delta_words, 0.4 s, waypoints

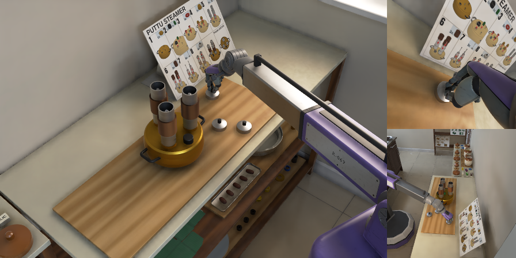R 65 1100 1313, 0 100 0, -55 0 83, 5, tips 16 37 121, 24 57 122, 7 57 123, -8 29 70, -16 30 61. Base. Camera 1148, -1 71 70, 100 1 0

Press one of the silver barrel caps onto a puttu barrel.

R up 12 near 1 tipaway 0 close 5t500515494i499494498m499490496r500499495l500501497 B500500500
